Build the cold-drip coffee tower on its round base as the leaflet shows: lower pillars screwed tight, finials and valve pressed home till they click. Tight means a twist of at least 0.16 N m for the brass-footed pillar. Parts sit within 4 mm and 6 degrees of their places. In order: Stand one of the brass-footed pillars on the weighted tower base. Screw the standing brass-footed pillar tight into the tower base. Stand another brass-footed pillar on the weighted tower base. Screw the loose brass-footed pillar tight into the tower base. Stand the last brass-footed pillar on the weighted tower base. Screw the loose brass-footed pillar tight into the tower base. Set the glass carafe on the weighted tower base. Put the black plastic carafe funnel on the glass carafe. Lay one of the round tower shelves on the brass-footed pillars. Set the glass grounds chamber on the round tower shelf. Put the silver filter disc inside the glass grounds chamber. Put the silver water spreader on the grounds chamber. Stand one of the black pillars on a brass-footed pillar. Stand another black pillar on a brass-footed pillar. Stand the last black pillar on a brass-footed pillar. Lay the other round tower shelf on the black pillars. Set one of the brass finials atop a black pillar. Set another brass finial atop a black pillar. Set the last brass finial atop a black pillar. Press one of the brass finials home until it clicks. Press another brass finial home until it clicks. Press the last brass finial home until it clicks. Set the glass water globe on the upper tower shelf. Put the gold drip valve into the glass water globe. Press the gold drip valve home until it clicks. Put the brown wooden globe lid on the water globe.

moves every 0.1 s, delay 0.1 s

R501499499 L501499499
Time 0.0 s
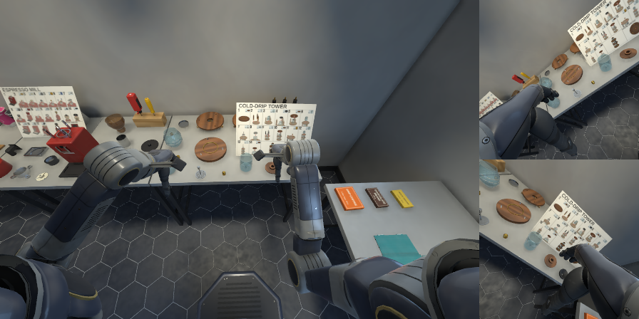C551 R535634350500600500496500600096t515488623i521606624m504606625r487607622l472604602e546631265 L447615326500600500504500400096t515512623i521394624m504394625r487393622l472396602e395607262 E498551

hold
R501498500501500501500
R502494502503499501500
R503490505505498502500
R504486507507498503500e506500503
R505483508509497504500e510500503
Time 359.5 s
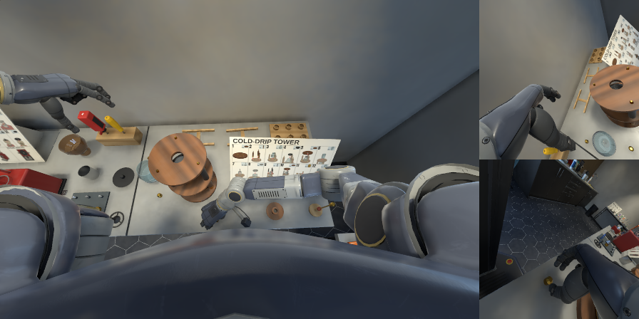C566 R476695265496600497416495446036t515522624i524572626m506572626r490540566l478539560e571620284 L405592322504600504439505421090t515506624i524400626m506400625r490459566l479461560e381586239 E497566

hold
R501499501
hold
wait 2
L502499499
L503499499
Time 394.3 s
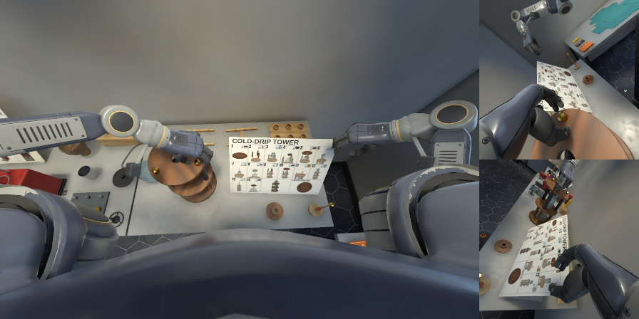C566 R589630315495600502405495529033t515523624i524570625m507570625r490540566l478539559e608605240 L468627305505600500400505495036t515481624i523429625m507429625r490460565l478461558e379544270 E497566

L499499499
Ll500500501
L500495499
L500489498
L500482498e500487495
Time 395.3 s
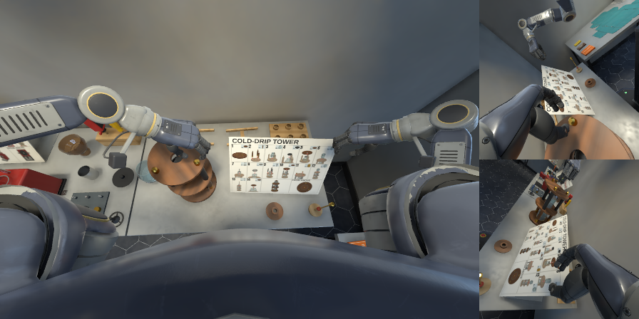C566 R589629315495600502405495529033t515523624i524570625m507570625r490540566l478539559e608605240 L467613304505600500400505495033t515478624i523429625m507429625r490460566l478461559e378540265 E497566

hold
hold
Lt504497501i501496500m500499501
Lt527485499i502477500m500486503r500501505l501500501
Lt547465486i503454492m500461502r499491534l500500514
Lt548447469i502437476m499432487r494449554l492477541
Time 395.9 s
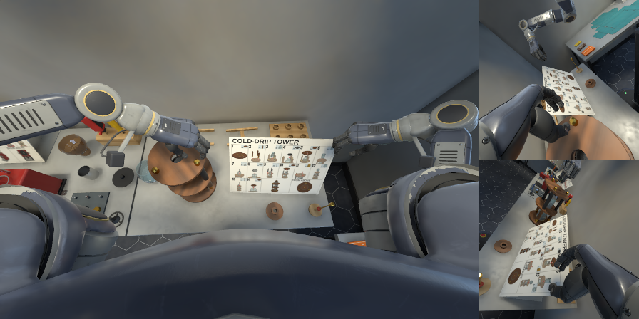C566 R589629315495600502405495529033t515523624i524570625m507570625r490540566l478539559e608605240 L467613304505600500400505495037t530471625i525417626m507422627r490460569l479461560e378540265 E497566

Lt524438456i501454476m498436477r492405533l481437538
Lt496448461i500475482m498462481r494404499l480418511
Lt487468475i500493493m498482485r497440477
Lt492489491i499501501m499494495l495474484
Lt497506505i493523517m499519512r500504503l499495495
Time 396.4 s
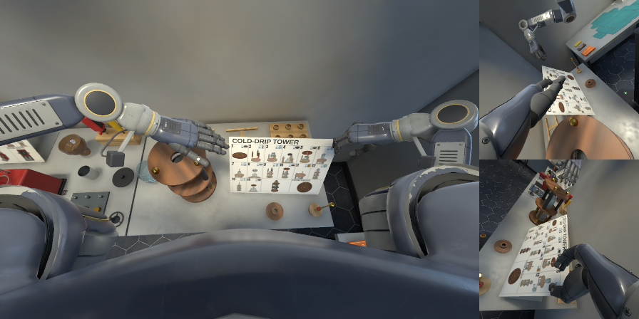C566 R589629315495600502405495529033t515523624i524570625m507570625r490540566l478539559e608605240 L467613304505600500400505495027t560398574i526361601m504350606r482358601l459382590e378540265 E497566

Lt494522513i490556527m499572518r502549521l502516510
Lt483536513i493580520m501601486r506592502l511558512
Lt470545503i498570507m503582456r507592464l518578483
Lt470538495i500542497m502539453r505556451l515561461
Lt478525493i500514497l510525460
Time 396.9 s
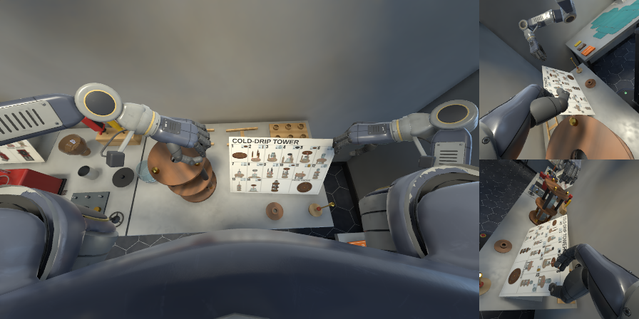C566 R589629315495600502405495529033t515523624i524570625m507570625r490540566l478539559e608605240 L467613304505600500400505495000t538437587i517443627m505453589r489455591l470451590e378540265 E497566

Lt490512497i500505498m500501492r501502489l504503481
Lt497502498i500503499r501500494
L499500499500500497500t499501498i500502499r500499495
L498502499501500493500i500499500r500499496l500500499
L497504499501500487500
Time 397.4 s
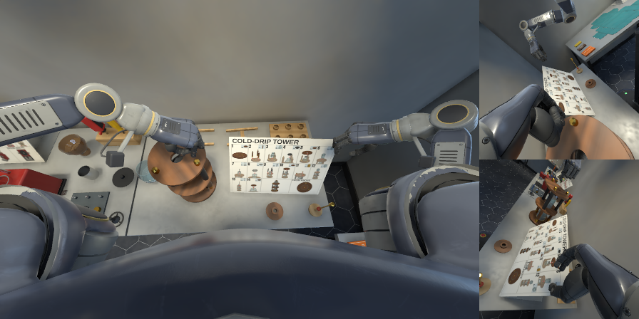C566 R589629315495600502405495529033t515523624i524570625m507570625r490540566l478539559e608605240 L467613304508600500400508495000t523456582i517453624m506456575r490460567l478461560e376544262 E497566

L495506499501500480500t499500499
L494508500501500477500i500498501e496561462
L495508500501500479500e503553468
L497508500501501483500e506542477
L498509499501501489500t500499500
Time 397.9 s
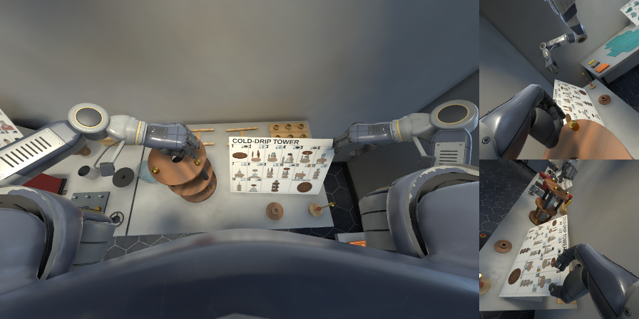C566 R590629315495600502405495529033t515523624i524570625m507570625r490540566l478539559e609605240 L467617305543590503410543495000t521456580i518453624m506456574r490460566l478461559e376573245 E497566

L499507499500500495500
hold
hold
L500499499500500500500
hold
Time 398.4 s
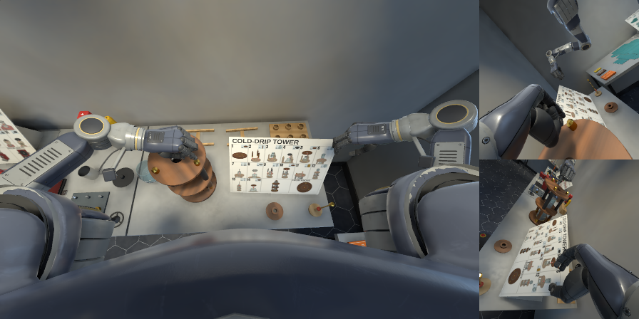C566 R589629315495600502405495529033t515523624i524570625m507570625r490540566l478539559e608605240 L466619305550587503413550496000t521456580i518452625m506456574r490460566l478461559e376577243 E497566

L500501499
L500504499
L500505499
L499506499
L499506499
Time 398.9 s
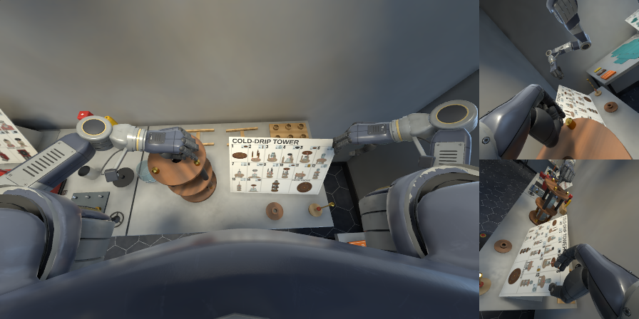C566 R589629315495600502405495529033t515523624i524570625m507570625r490540566l478539559e608605240 L466621305550587503413550496000t521456580i518452625m506456574r490460566l478461559e377578243 E497566

L500506499
L500506499
L499505499
L499506499
L499508499
